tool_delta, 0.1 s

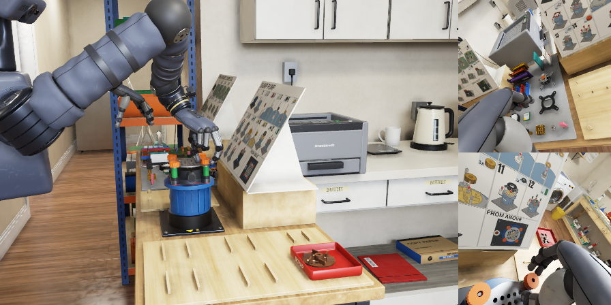R -65 252 1160, 4 100 -2, 89 -4 -46, 31, tips 15 23 125, 24 69 125, 6 70 126, -10 42 58, -22 41 54. L -321 206 1516, 0 100 0, -85 0 -53, 96, tips 15 12 123, 21 -106 124, 4 -106 125, -13 -107 122, -28 -104 102. Base. Camera 446, 0 20 98, 100 1 0

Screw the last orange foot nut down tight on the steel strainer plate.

R499501499500502444499t500501500i500501500m500500500r500498506l501498505 L501500500500500500500 B500500500
